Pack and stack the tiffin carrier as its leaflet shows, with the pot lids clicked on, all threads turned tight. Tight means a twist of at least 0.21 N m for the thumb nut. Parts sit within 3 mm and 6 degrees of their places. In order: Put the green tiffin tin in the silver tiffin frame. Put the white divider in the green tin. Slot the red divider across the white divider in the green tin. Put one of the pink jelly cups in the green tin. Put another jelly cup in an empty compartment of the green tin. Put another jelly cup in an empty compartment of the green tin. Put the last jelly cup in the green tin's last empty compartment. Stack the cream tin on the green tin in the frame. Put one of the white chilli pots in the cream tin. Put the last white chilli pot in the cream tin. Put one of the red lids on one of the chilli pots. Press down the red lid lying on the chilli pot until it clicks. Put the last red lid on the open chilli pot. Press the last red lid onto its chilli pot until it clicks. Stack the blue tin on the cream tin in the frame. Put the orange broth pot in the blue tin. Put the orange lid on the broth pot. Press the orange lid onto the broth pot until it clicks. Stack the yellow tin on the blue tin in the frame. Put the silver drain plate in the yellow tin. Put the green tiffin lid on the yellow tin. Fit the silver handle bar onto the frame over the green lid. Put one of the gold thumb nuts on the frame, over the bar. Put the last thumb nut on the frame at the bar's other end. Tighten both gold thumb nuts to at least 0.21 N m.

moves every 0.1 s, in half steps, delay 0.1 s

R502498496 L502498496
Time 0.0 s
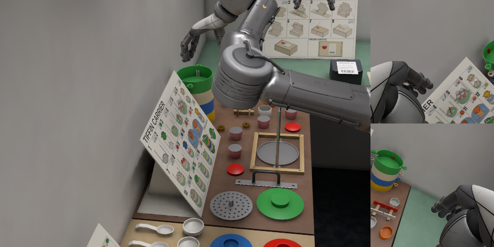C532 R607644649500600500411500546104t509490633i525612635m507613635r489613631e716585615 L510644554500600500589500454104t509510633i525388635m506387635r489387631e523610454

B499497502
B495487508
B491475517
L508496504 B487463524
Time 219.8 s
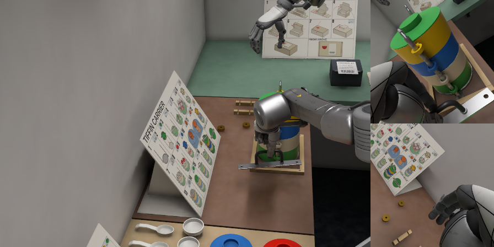C532 R567677641500600500403500477071t512508634i525595635m507595635r489595631e669604688 L551707530500600499505499400000t517457634i518440635m507452574r489456566e590629430

L516424507500464500500
L518428509500464500500
L516432510503464500500t500494498
L517432512503464500500
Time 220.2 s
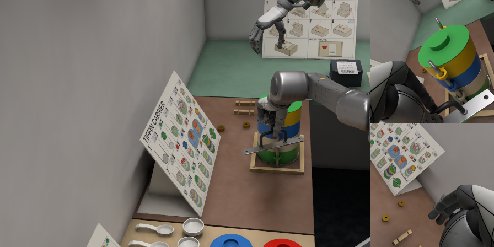C532 R567677641500600500403500477071t512508634i525595635m507595635r489595631e669604688 L554692532500600499531499405000t517458635i517440636m507452573r489455565e594622427

L517434512500464500500e504472505
L517436514500464500500t500495498i501505498e499468514
L518436519500464500500t500495499
L521438522500464500500t500495498
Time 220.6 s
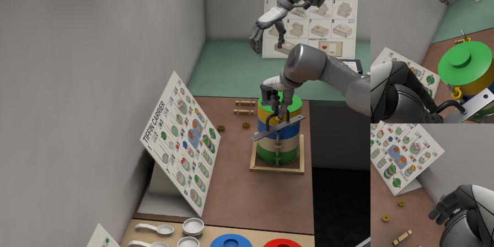C532 R567677641500600500403500477071t512508634i525595635m507595635r489595631e669604688 L558678535500600500556500417000t517458634i518441635m507452573r489455565e595616428

L519438526500464500500t500495499
L518440532500464500500t500495499
L517444540500466500500t500495499
L518450547500466500500t500495498
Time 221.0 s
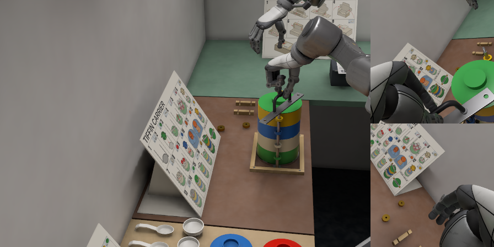C532 R567677641500600500403500477071t512508634i525595635m507595635r489595631e668604688 L561667540500600500574500432000t517458635i518441635m507452573r489455565e592611433

L514458558500464500500t500494498
L510470569498464501500t500495498e462464599
L502490578498464501500t500495499e460472613
L495508582500464500500t499495499e460488615
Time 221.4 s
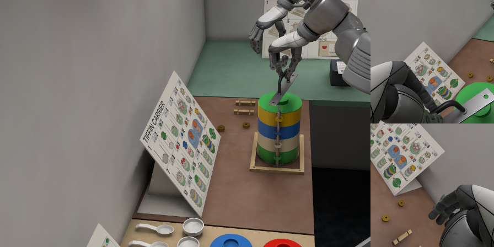C532 R567677641500600500403500477071t512508634i525595635m507595635r489595631e669604688 L563658554500600500590500457000t517458634i518441635m507452573r489455565e584602456

L489530571500468500500t499495499e464506604
L488542554498474501500t500495498
L493544529501482502500t500495498
L499536508501492502500t499495498
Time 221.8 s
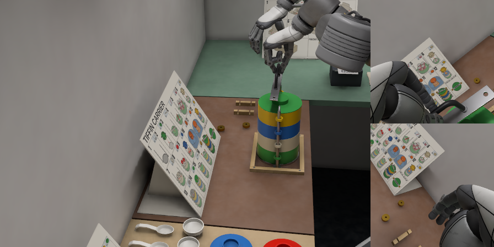C532 R567677642500600500403500477071t512508634i525595635m507595635r489595631e669604688 L561665569500600499598499478000t517458634i518441635m507452573r489455565e578605474

L502520499501498502500t499495499
L503506497t499495499
Lt499495499
Lt499494498
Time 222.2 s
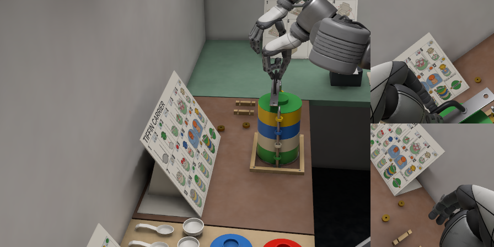C532 R567677641500600500403500477071t512508634i525595635m507595635r489595631e669604688 L561669569500600500598500480000t517458635i518441635m507452573r489455565e577606475

Lt499494498
L506500495497498500500t499494498
L511500494t499495498
L513500497497498500500t499495499
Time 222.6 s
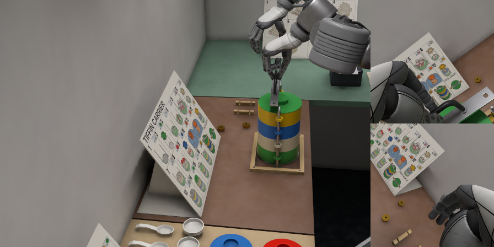C532 R567677642500600500403500477071t512508634i525595635m507595635r489595631e669604688 L562669569500600498598500481000t517458634i518441635m507452573r489455565e577606476

L513502497496498498500t499495499
L515502496494498499500t499495499
L513502497494498499500t499495498
L510504497t499495498
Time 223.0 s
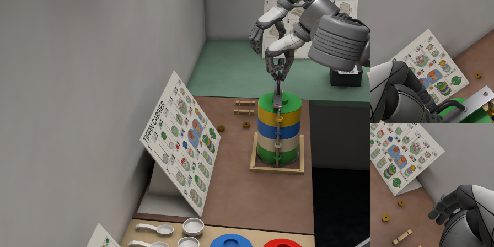C532 R567677642500600500403500477071t512508634i525595635m507595635r489595631e669604688 L564670569500600496598499483000t517458635i518441635m507452573r489455565e577605478

L505506496t499495498
L502506496t499495498
L500506497t499495499
Lt499495499
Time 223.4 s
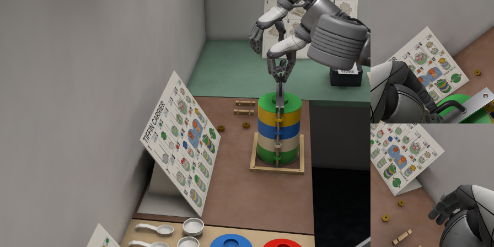C532 R567677641500600500403500477071t512508634i525595635m507595635r489595631e669604688 L565672569501600495599498483000t517458634i518441635m507452573r489455565e577606479

L503500497t499495499
Lt499494498
Lt499494498
Lt499495498
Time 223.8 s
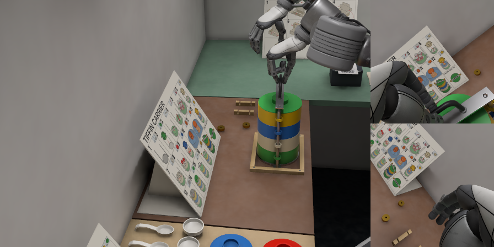C532 R567677642500600500403500477071t512508634i525595635m507595635r489595631e669604688 L565672569501600495599498483000t517458635i518441635m507452573r489455565e577606479

Lt499495498
L502498496t499495498
Lt499495499
L502498496t499495499
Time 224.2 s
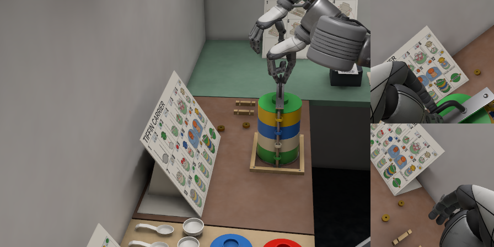C532 R567677642500600500403500477071t512508634i525595635m507595635r489595631e669604688 L565672569501600495599498483000t517458634i518441635m507452573r489455565e577606479

Lt499495499
Lt499494498
Lt499495498
L502500499t499495498
